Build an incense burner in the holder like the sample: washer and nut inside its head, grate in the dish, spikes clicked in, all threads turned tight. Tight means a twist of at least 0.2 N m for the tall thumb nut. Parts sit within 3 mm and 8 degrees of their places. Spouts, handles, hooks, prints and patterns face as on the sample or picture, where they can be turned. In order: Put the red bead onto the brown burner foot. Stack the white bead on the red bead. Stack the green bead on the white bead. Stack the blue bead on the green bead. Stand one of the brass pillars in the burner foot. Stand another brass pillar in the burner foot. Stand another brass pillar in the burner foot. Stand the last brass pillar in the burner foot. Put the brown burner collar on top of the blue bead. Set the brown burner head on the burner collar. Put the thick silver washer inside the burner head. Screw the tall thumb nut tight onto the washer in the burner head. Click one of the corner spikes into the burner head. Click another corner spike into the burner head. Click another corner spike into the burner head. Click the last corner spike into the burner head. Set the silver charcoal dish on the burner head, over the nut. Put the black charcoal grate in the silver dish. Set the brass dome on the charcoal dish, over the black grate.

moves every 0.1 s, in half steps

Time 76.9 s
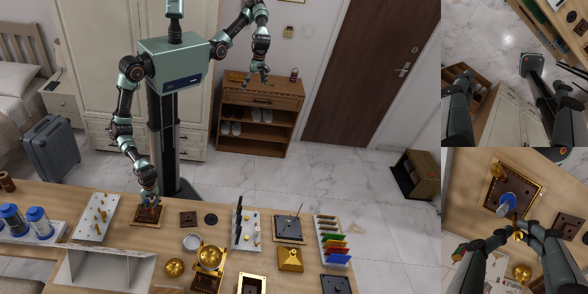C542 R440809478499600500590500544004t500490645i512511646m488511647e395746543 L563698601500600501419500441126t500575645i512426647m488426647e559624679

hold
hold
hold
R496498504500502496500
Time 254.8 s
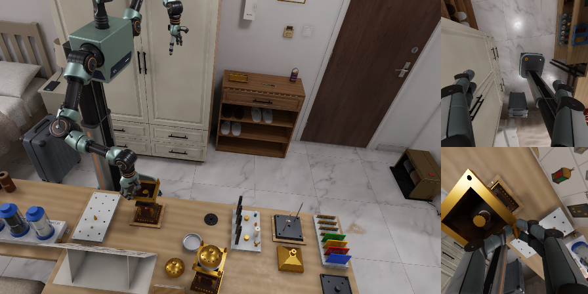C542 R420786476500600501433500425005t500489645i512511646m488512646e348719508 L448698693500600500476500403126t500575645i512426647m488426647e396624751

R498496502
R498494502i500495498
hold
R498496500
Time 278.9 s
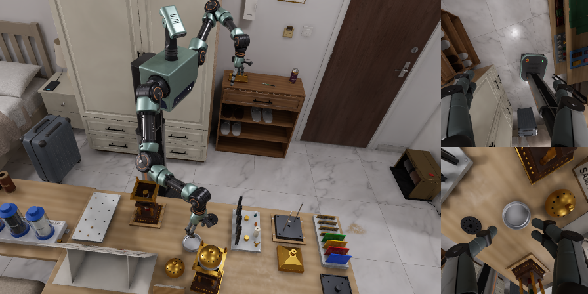C542 R499808445499600499433499426066t500458646i512540646m488541647e438750496 L545723660500600500460500408126t500575645i512426647m488426647e503649725

R477592509i500518500
R481580508500498500500
R485560506500498500500
R489540505500498498500
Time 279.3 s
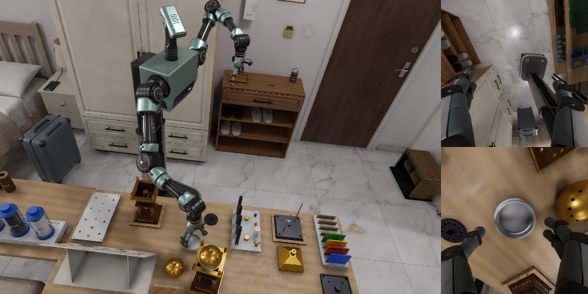C542 R496826447499600500434500425100t500441646i512558647m488558647e438754500 L545723660500600500460500408126t500575645i512426647m488426647e503649725

R494518503
hold
hold
hold
R498506500
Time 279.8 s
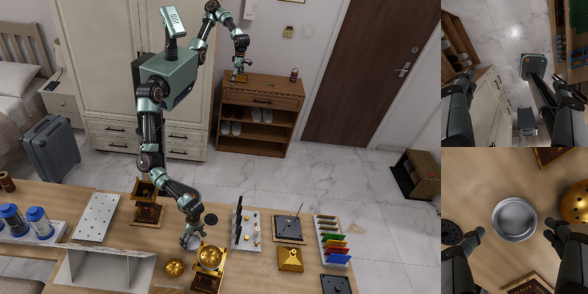C542 R495828447500600500434500425101t500440646i512558647m488558647e438755501 L545723660500600500460500408126t500575645i512426647m488426647e503649725

R498516500
R498524500
R498524502500500502500
R498522502
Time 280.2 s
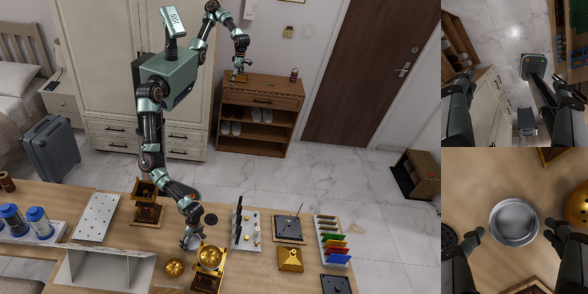C542 R495833447500600500434500425101t500440646i512558647m488558647e441755502 L545723660500600500460500408126t500575645i512426647m488426647e503649725

R500516500
R498508500
hold
hold
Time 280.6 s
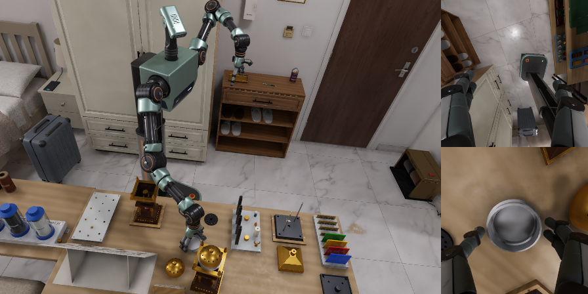C542 R495836447499600500434500425101t500440646i512558647m488558647e442755502 L545723660500600500460500408126t500575645i512426647m488426647e503649725

R498498502
Rt500507500i500496500m500496500
R498500502t500508500i500495500
R498500500t500506500i500495500m500495500
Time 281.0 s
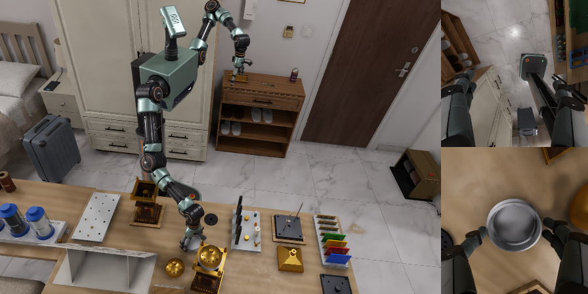C542 R495836447499600500434500425092t500446645i512554646m488555647e442755502 L545723660500600500460500408126t500575645i512426647m488426647e503649725

R498500500t500502500i500495500m500495500
Rt500496500i500495500m500495500
Ri500495500m500495500
Ri500495500m500495500
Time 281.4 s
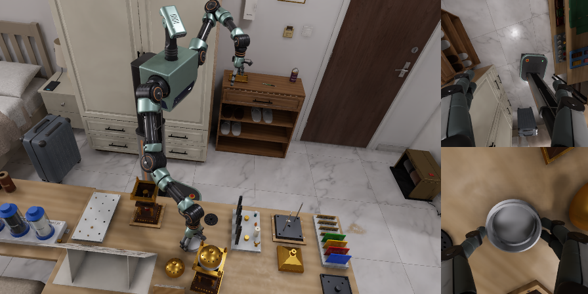C542 R495836447499600500434500425089t500444646i512549646m488550647e442755502 L545723660500600500460500408126t500575645i512426647m488426647e503649725

Ri500495500m500495500
Rt500499500i500495500m500495500
Ri500495500m500495500
Rt500508500i500498500m500498500
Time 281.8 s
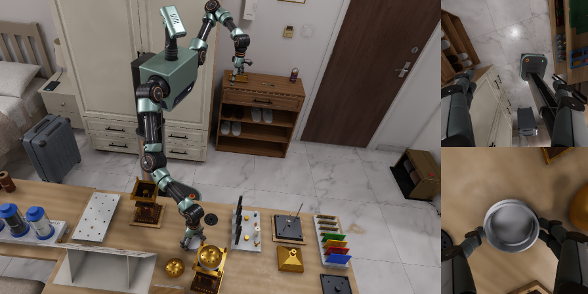C542 R495836447499600500434500425087t500441645i512545646m488546647e442755502 L545723660500600500460500408126t500575645i512426647m488426647e503649725

Rt500515500i500495500m500496500
R498496500t500519500i500491500m500492500
R498482500i500489500m500489500
R496464498t500517500i500486499m500486499
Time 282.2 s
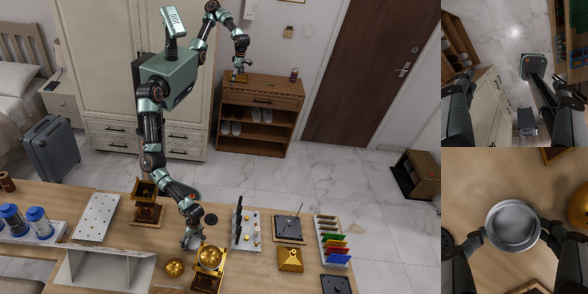C542 R495834447499600500434500425084t500446645i512547647m488547647e442755502 L545723660500600500460500408126t500575645i512426647m488426647e503649725

R491442493
R485422488500502498500
R480408486
R480398484500502500500
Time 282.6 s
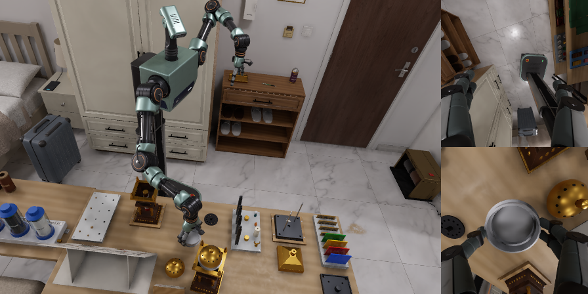C542 R492817444500600500433500425084t500446645i512546646m488547646e433752498 L545723660500600500460500408126t500575645i512426647m488426647e503649725

R480394486
R481392488502502500500
R481394490502502500500
R481392490500502500500
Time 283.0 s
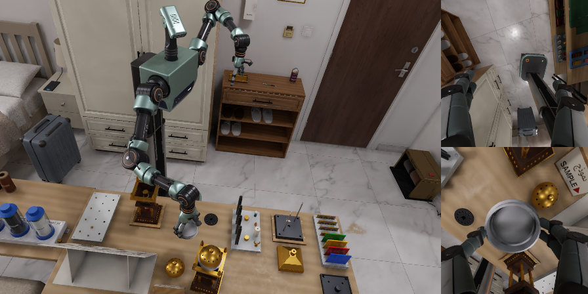C542 R488794441500600500432500426084t500446645i512546646m488547646e425742490 L545723659500600500460500408126t500575645i512426647m488426647e503649725

R481392494500502500500
R484394498
R486398498500502500500
R486406498500504500500
